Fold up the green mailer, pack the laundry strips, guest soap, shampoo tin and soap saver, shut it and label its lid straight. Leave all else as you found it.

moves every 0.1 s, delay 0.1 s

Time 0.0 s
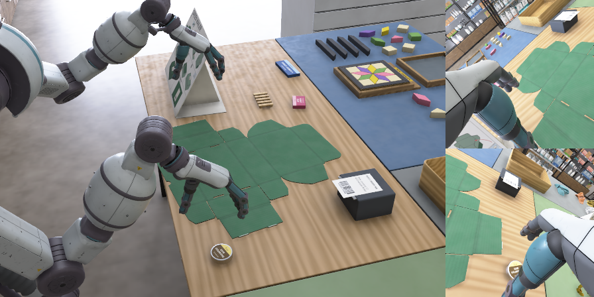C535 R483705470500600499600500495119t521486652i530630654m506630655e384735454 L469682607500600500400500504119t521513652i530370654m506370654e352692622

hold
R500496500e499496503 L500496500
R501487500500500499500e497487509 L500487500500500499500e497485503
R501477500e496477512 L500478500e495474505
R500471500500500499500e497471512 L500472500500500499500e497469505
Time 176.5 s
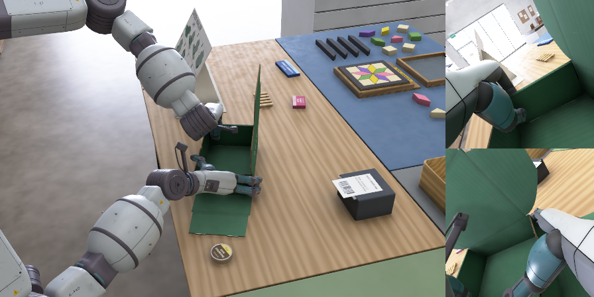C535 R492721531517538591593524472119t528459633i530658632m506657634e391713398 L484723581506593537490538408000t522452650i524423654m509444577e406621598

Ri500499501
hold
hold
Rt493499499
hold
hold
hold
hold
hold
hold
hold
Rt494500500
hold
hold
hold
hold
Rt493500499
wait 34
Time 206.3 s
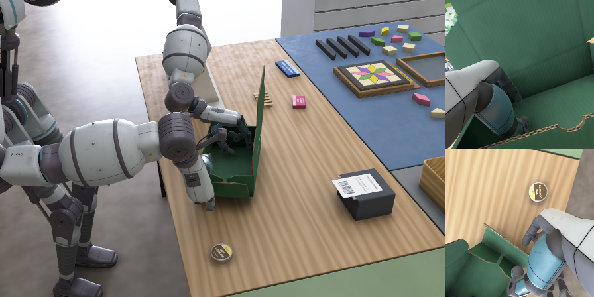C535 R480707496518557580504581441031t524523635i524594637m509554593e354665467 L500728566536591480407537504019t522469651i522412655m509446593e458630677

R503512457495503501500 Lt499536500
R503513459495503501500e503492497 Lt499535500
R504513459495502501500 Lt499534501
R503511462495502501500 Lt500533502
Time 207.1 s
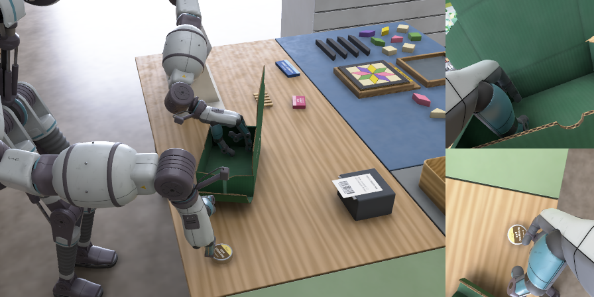C535 R482715466521566573500574433031t524523635i524594636m509554593e357661466 L500729566536591480407537504018t522467650i522412655m509446593e458630677

hold
Lt499529502
hold
hold
Lt500528503
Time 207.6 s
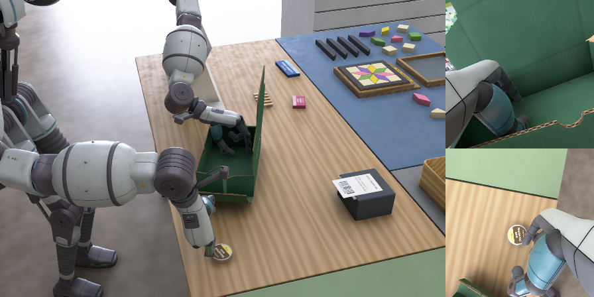C535 R482714466521566572500574432031t524523635i524594636m509554593e356661466 L500729566536591480407537504017t522467649i522412655m509446593e458630677

hold
Lt500527503
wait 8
Lt500527504
hold
hold
Lt499528503
Re500496498 Lt499529503
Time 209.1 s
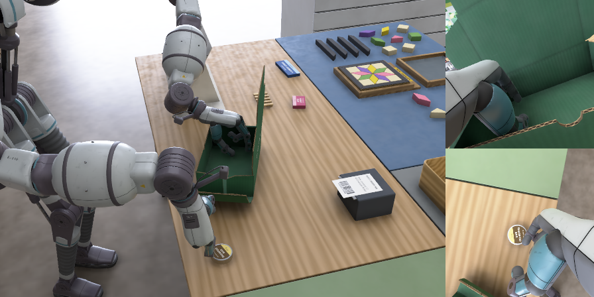C535 R482714467521566572500574432031t524523635i524594636m509554593e356661466 L500729566536591480407537504016t523465650i522412655m509446593e458630677

Re499488493 Lt499530504
R502502499e499480490 Lt499530504
Re499478490 Lt499530504
Re500478490 Lt499532503
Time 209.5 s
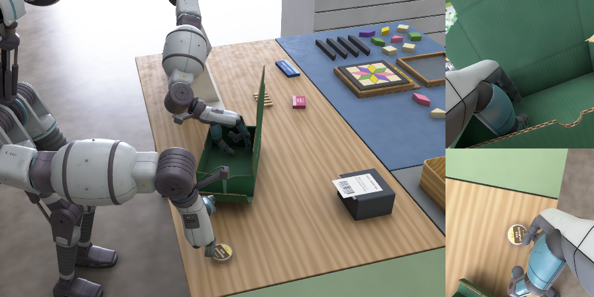C535 R482715467521566572500574432031t524523635i524594636m509554593e356653462 L500729566536591480407537504016t522466650i522412655m509446593e458630677

Re500479491 Lt499533503
Re500480492 Lt499534503
Re501480493 Lt498535503
Re502481494 Lt498535503
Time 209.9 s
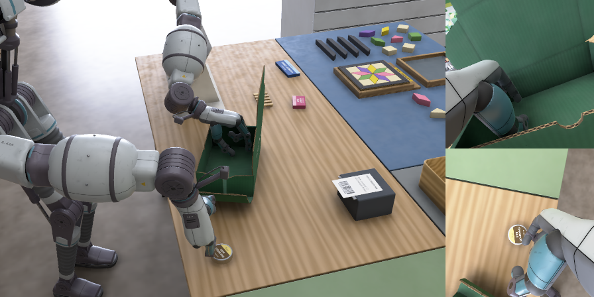C535 R482715467521566572500574432031t524523635i524594636m509554593e356645459 L500729566536591480407537504017t522466650i522412655m509446593e458630677

Re502481495 Lt498536503
Re502482496 Lt498537503
R501501498e502482496 Lt499538502
Re503483496
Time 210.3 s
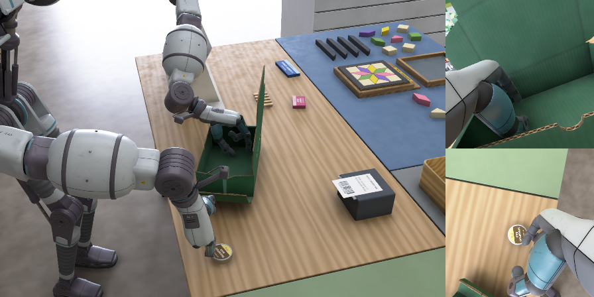C535 R482715467521566572500574432031t524523635i524594636m509554593e357639458 L500728566536591480407538504017t522467652i522412655m509446593e458630677

Re504483497
Re504483497 Lt499539501
Re504483497
Re504485498 Lt499539500
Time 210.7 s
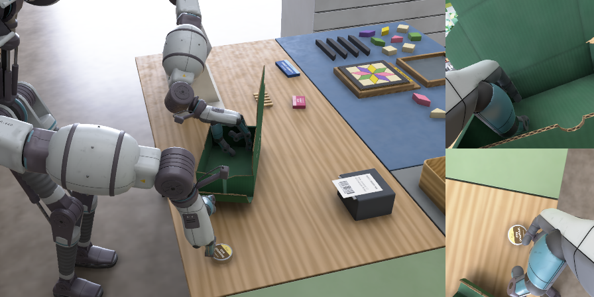C535 R482715467521566572500574433031t524523635i524594636m509554593e359631456 L500728566536591480407537504017t522467652i522412655m509446593e458630677

Re504484499 Lt499541500
Re505485499 Lt498541500
hold
hold
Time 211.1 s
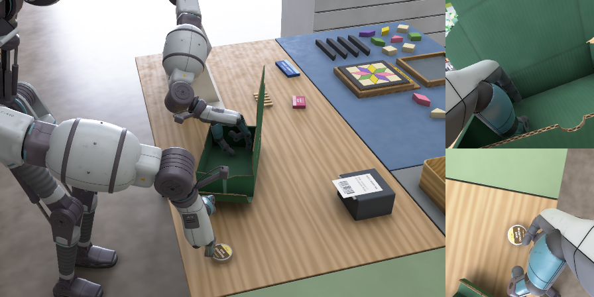C535 R482715467521566572500574433031t524523635i524594636m509554593e361624456 L500728566536591480407537504018t522467652i522412655m509446593e458630677

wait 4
Lt499539500
hold
Lt498538500
Lt498537500
Ri500500501 Lt499536501
Rt500498504i499504507 Lt499535501
Rt501487514i498516515 Lt500533501
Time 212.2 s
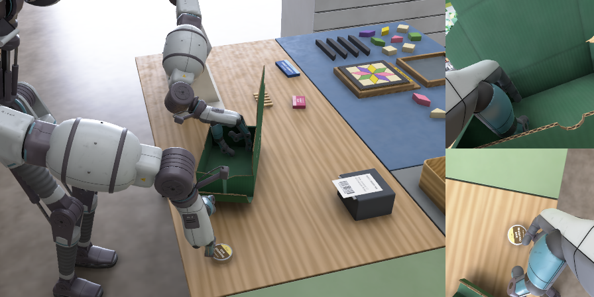C535 R482715467521566572500574433031t524523635i524594637m509554593e361624455 L500729566536591480407537504019t522468651i522412655m509446593e458630677

Rt502477518i498530515 Lt499532501
Rt500471513i499529508 Lt500531501
Rt498477504i500514502 Lt500529502
Rt497488499 Lt500528502
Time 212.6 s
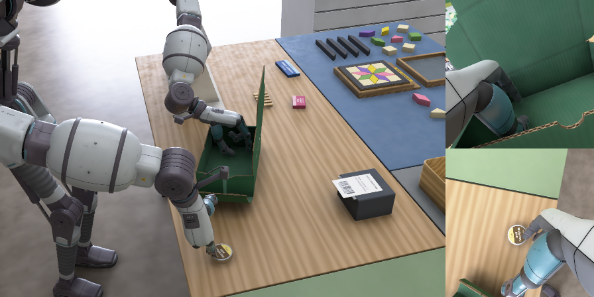C535 R482715467521566572500574433075t525495654i521627653m509554593e361624455 L500729566536591480407537504019t522468649i522412655m509446593e458630677

Rt497494498i500503499 Lt500527503
Ri500503499 Lt500527503
Lt500526503
Rt500508501i500496501
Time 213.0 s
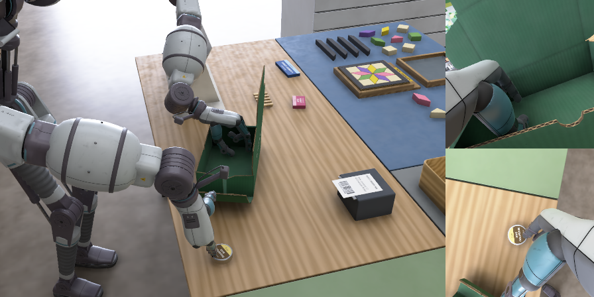C535 R482714467521566572500574432084t522486652i522628653m509554593e361624455 L500729566536591480407537504017t523467649i522412655m509446593e458631677

R501504501t500512501i500492501
R502505503t500514501i500490501 Lt500526503
R502505504t500512500i500491500
R502504504t500511500i500491500
